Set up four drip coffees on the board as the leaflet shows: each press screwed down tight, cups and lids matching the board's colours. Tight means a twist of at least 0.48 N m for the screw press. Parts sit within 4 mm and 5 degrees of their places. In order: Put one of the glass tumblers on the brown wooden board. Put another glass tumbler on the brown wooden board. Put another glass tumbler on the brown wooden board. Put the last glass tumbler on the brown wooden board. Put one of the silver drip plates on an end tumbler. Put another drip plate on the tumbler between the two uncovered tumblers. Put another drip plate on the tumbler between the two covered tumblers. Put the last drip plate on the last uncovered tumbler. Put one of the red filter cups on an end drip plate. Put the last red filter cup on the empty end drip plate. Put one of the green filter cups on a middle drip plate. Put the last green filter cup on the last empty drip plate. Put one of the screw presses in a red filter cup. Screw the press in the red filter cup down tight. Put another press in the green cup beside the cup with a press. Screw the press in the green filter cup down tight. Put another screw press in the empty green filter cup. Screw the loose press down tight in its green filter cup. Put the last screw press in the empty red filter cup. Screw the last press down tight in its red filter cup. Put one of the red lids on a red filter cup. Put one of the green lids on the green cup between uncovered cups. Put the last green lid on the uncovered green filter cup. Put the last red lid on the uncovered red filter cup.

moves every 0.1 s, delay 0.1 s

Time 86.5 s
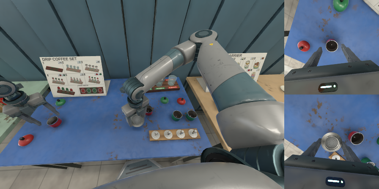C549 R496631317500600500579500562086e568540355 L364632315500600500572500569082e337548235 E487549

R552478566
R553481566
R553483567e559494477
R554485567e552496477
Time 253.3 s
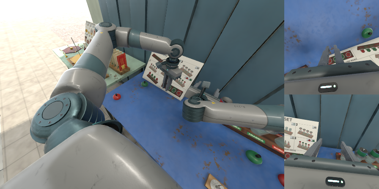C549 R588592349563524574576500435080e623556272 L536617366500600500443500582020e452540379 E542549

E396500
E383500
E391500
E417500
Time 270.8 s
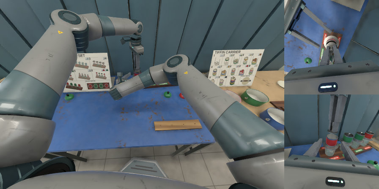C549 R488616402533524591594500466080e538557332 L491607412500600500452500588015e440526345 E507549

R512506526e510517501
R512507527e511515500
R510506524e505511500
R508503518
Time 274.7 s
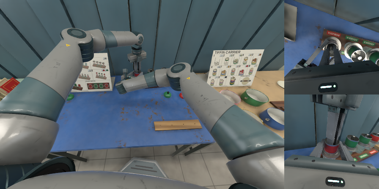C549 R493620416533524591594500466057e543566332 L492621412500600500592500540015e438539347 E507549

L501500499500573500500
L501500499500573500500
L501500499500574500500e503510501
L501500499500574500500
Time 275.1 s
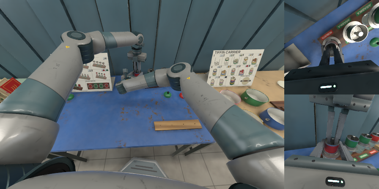C549 R493620416533524591594500466057e544565332 L492621412500600500586500450015e437542347 E507549

L501500499500574500500e505505501
L502500499500573500500
L502500499500573500500
L502500499500573500500e505508501
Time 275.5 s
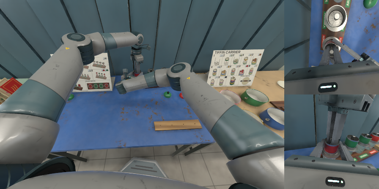C549 R493620416534524591594500466057e544566332 L492621412500600500530500405015e437543347 E507549

L502500499500574500500
L502500499500574500500
L502500499500573500500e504507500
L501499498500573500500
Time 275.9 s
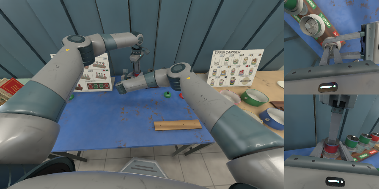C549 R493620416534524591594500466057e544566332 L492621412500600500449500414015e437545347 E507549

L501499498500573500500
L501499498500574500500e504506501
L501499498500573500500
L501499499500572500500e506505501
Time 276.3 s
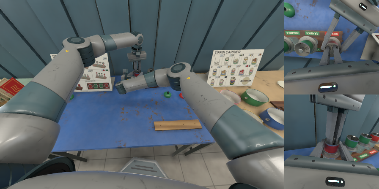C549 R493619416534524591594500466057e543565332 L492621412500600500402500481015e436546347 E507549

L501499499500556500500
L501499499500534500500
hold
hold
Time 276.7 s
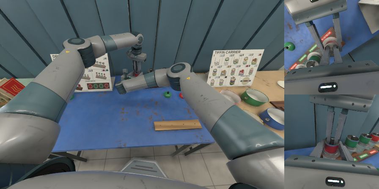C549 R493620416533524591594500466057e543565332 L492621412500600500412500547015e436547347 E507549

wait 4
L502499498
L503499498
hold
hold
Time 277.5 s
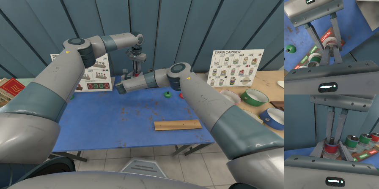C549 R493620416533524591594500466057e544565332 L492621412500600500414500550015e436547347 E507549

hold
L502499498500500500510
L502499498500500500505
hold
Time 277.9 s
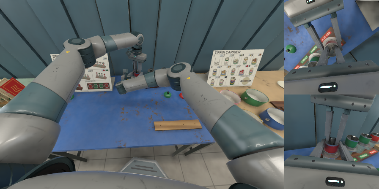C549 R493620416534524591594500466057e544565332 L492621412500600500414500550024e437547347 E507549

hold
L501499499500493500500
L501498499500472500500e506499500
L501497499500450500500
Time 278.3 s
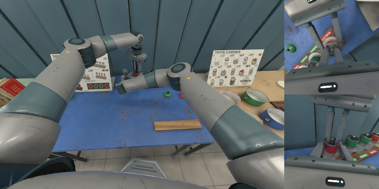C549 R493620416533524591594500466057e544565332 L492621412500600500409500543020e437547347 E507549

L501496498500434500500
L501497498500429500500e505498500
L501498498500427500500
L501498498500427500500
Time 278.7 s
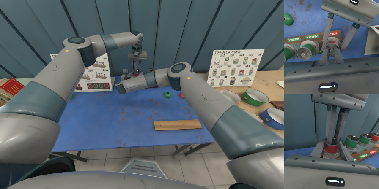C549 R493619416533524591594500466057e544565332 L492620412500600500403500477020e437545347 E507549

L501499498500427500500e506499501
L501498498500427500500
L501499499500427501500e507497499
L501498499500427501500
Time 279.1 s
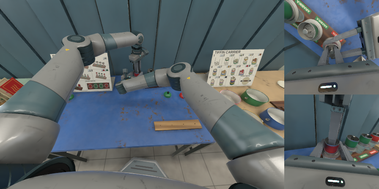C549 R493620416533524591594500466057e544565332 L492620412500600500453500412020e437544347 E507549

L500499499500427500500e506496500
L500499499500427500500
L500499499500427500500
L501499498500427500500e507500501
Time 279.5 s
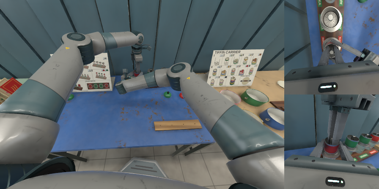C549 R493620416533524591594500466057e544565332 L492621412500600500544500410020e437542347 E507549

L501498498500427500500
L501499498500427500500e506497500
L501499499500427500500
L501499499500427500500
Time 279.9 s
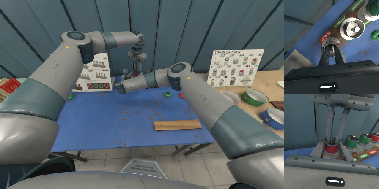C549 R493620416533524591594500466057e544565332 L492621412500600500596500473020e438541347 E507549

L501499498500427500500e508498501
L501499498500427500500
L501498498500427500500e509494500
L501498498500427500500
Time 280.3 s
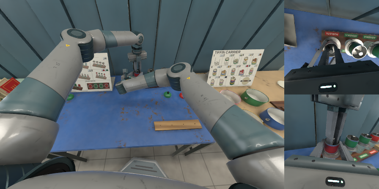C549 R493620416533524591594500466057e544565332 L492621412500600500584500554020e439539347 E507549

L501498499500427500500
L501499498500427500500e507498500
L501500499500427500500
L500501499500427500500e509496500
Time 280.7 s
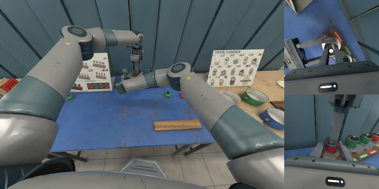C549 R493620416533524591594500466057e543565332 L492621412500600500526500597020e439537347 E507549

L500501499500430500500
L500500499500448500500
L501499498501471500480
hold
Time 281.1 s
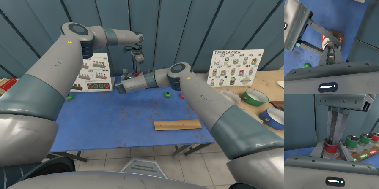C549 R493620416533524591594500466057e543566332 L492621412500600500455500589018e441535346 E507549

hold
L501500498
L501500498500503500500
L501500498500522500500
L501500498500545500500e502509501
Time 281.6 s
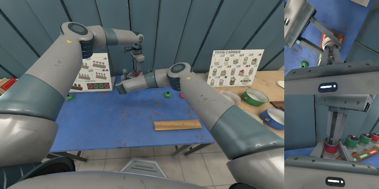C549 R493620416534524591594500466057e543566332 L492621412500600500452500588015e440535346 E507549

L501500498500564500500
L501500498500572500500
L500500499500574500500e501510501
L500500499500574500500
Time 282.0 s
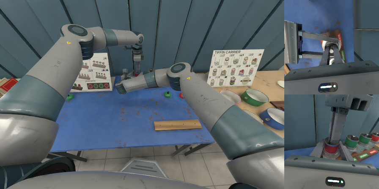C549 R493619416534524591594500465057e543565332 L492621412500600500519500598015e439537347 E507549

L500500500500575500500
L501500500500575500500e503512501
L501500500500575500500
L501500500500575499500
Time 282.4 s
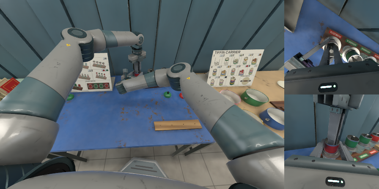C549 R493620416534524591594500466057e544565332 L492621412500600500586501550015e439539347 E507549

L501500500500575499500e502510501
L501500500500575499500
L502500500500575500500
L502500500501575500500e504507501
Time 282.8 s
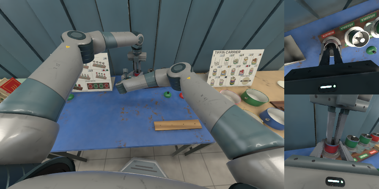C549 R494620417534524591594500465057e544565332 L492621412500600499595500468015e438542347 E507549

L503500500500575499500
L503500499500575499500
L503500499500575499500e504508501
L504500499500575499500
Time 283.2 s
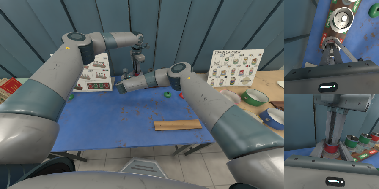C549 R494619417534524591594500465057e544565332 L492621412500600500548500412015e438542347 E507549

L504500498500575499500
R499499498500499500500 L504500498500575499500e504509501
L504500498500575499500e505506501
L504500497500575500500e506504501
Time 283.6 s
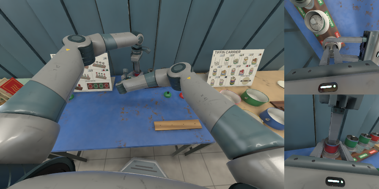C549 R494619416534524591594500465057e544565332 L492621412500600500466500406015e437544347 E507549

L504500497500575500500e506505501
L503500497500576500500
L503500497500576500500
L502500497499575500500
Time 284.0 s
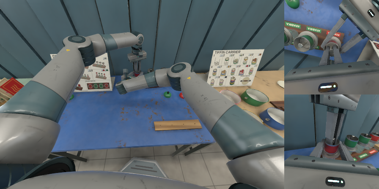C549 R494620416534524591594500465057e544565332 L492621413499600500407500464015e437545347 E507549

R499499500 L502500497499575500500e504505499
L502500497500560500500
L502500497500537500500
L501500497500516500500
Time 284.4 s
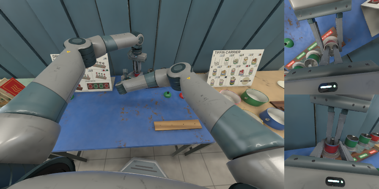C549 R493620416534524591594500466057e544565332 L492621413500600500410500544015e437546347 E507549

hold
hold
hold
L501499499500500500500
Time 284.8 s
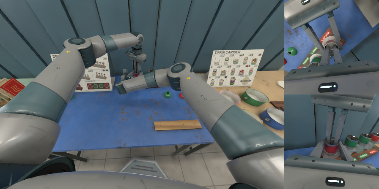C549 R493620416533524591594500466057e543566332 L492621412500600500417500556015e437546347 E507549

hold
hold
L501499498
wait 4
L501499499500500500510
L501499499500500500505
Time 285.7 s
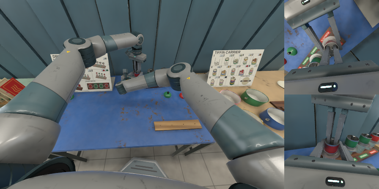C549 R493620416533524591594500466057e544565332 L492621413500600500417500556015e437546347 E507549

L501499499500499500500
L501498498500485500500
L501497497500463500500
L501496497500443500500e504499500
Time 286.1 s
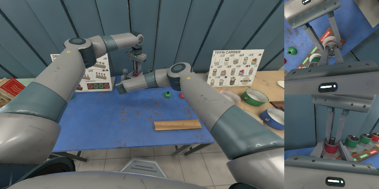C549 R493620416533524591594500466057e544565332 L492622413500600500415500553020e437547347 E507549

L501497498500431500500e505498500
L501498498500427500500
L501498498500426500500
L501499498500426500500e505499500
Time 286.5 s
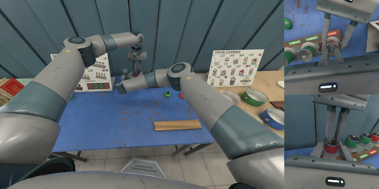C549 R493620416533524591594500466057e544566332 L492621412500600500401500485020e437546347 E507549

L501499498500426500500
L501499499500426501500
L501499498500426501500e507499500
L500498499500426500500
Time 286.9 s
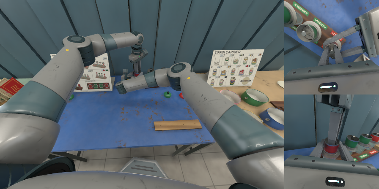C549 R493620416533524591594500466057e544565332 L492621412500600500446500416020e437544347 E507549

L500498499500426500500e504496499
L500499499500426500500
L501499499500427500500e508495500
L501499498500427501500
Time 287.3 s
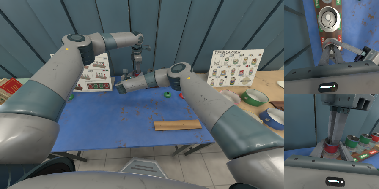C549 R493620416533524591594500466057e544565332 L492621412500600500528500404020e437543347 E507549

L501499498500426500500
L501498498500426500500
L501499498500426500500e507498500
L501499498500426500500
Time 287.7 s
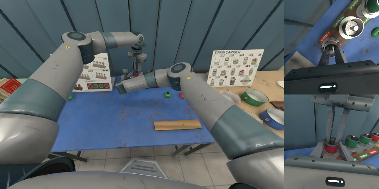C549 R493620416533524591594500466057e544565332 L492621412500600500591500458020e438541347 E507549

L501499498500426500500
L501499498500426500500e507497500
L501499498500426500500
L501498499500426500500
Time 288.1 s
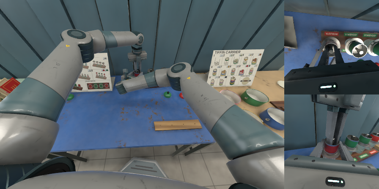C549 R493620416533524591594500466057e544565332 L492621412500600500591500541020e438539347 E507549

L501498499500426500500e507497499
L501499499500426500500
L500500499500426500500
L500501498500426500500e507497500
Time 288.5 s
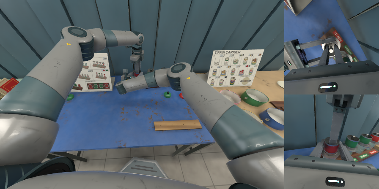C549 R493620416533524591594500466057e544565332 L492621412500600500529500596020e440537347 E507549

L500501499500435500500
L500500498500457500500
L501499499501479500480
hold
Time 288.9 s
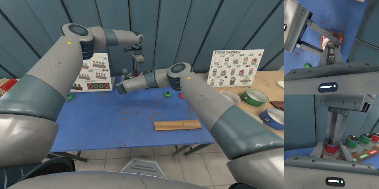C549 R493620416533524591594500466057e544566332 L492622412500600499456501590020e441536346 E507549

L501499498
hold
L501499498500509500500
L501499498500531500500
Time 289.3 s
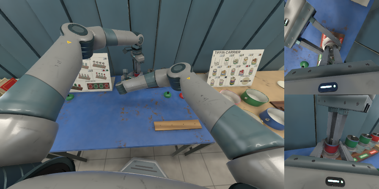C549 R493620416533524591594500466057e544566332 L492622412500600500453500588015e440535346 E507549

L501499498500553500500e502509501
L501499498500568500500
L501499498500573500500
L501499499500574500500e502511501
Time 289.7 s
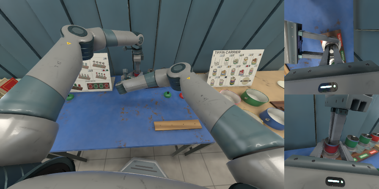C549 R493620416533524591594500466057e544565332 L492622412500600500507500600015e440536347 E507549

L501499499500571500500
L501499499500558500500
L501499499500543500500
L501499499500531500500
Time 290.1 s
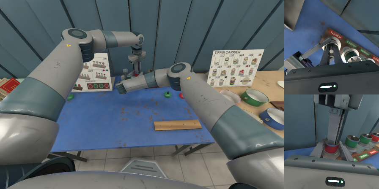C549 R493620416533524591594500466057e544565332 L492622412500600500578501563015e439540347 E507549

L501499499500526500500e503504499
L501499499500525500500
L501499499500525500500
L501499499500536500500
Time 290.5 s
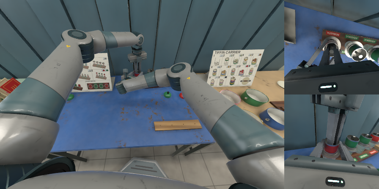C549 R493620416533524591594500466057e544565332 L492622412500600500591501540015e438540347 E507549

L502499499500550499500e504507501
L502499499500554499500
L502499499500546499500
L502499499500535500500
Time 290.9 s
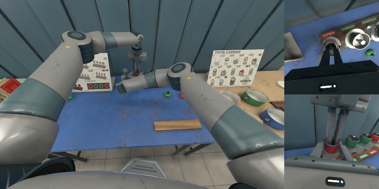C549 R494620416534524591594500466057e544565332 L492622412500600500599500483015e438541347 E507549

L502499499500528500500
L502499499500525500500
L502499499500524499500e505504501
L502499499500530499500
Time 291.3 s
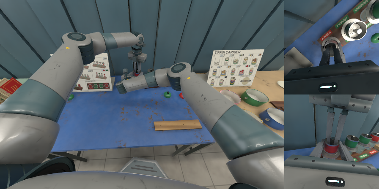C549 R494620416534524591594500465057e544565332 L492622412500600500590500457015e438542347 E507549

L503499499500545499500
L503499499500555500500e505507500
L503499499500551500500
L503499499500539500500
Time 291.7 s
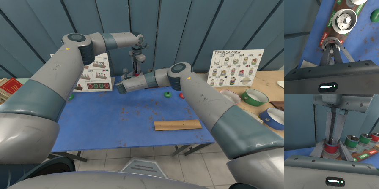C549 R494620416534524591594500465057e544565332 L492622412499600500552500415015e437543347 E507549

L503499499500529499500
L503499498500526499500
L503499498500525499500e504502500
L503499498500526499500
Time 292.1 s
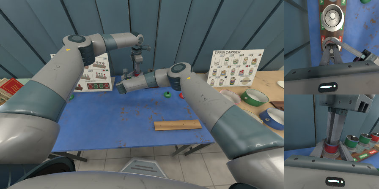C549 R494620416534524591594500465057e544566332 L492622412500600500522500402015e437544347 E507549

L504499498500539500500
L504499498500554500500
L503500498500567500500e505508501
L503500498500571499500
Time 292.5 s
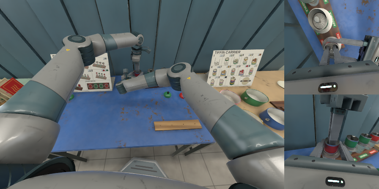C549 R494620416534524591594500465057e544565332 L492622412499600500469500405015e437545347 E507549

L503500497500562499500
L503500497500547500500e506503501
L503500497500534500500
L503500497499528500500
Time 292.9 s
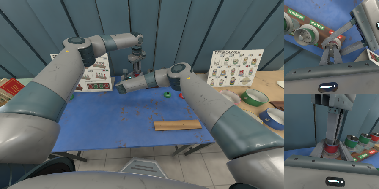C549 R494620416534524591594500465057e544566332 L492622412500600500422500437015e437546347 E507549

L503500497499526500500
L503500497499525500500
L503500497500531500500
L503500497500546500500e506504501
